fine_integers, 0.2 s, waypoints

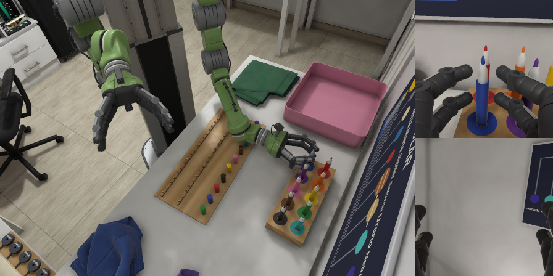R 535 -192 1184, 97 -11 -21, 9 99 -10, 126, tips 18 -74 147, 18 74 147, -18 74 147, -18 -74 147. L 622 277 862, 83 56 -3, 56 -83 0, 26, tips 18 21 147, 18 -21 147, -18 -21 146, -18 21 147. Base. Camera 942 -183 1634, -57 21 -80, 43 90 -7
53509,-19226,118438,31,17833,-1536,12610,1842,-7386,14667,1842,7367,14673,-1842,7367,14672,-1842,-7368,14672,62235,27723,86155,-19185,-5894,-18534,2565,1847,2078,14669,1842,-2086,14670,-1842,-2125,14637,-1842,2100,14691,0,0,0

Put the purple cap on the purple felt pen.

53481,-19285,118444,33,17830,-1533,12610,1842,-7381,14669,1842,7362,14675,-1842,7362,14674,-1842,-7362,14675,62111,27850,89077,-20438,-6429,-18063,2452,1847,2069,14666,1842,-2103,14664,-1842,-2050,14638,-1842,2085,14685,5,4,7
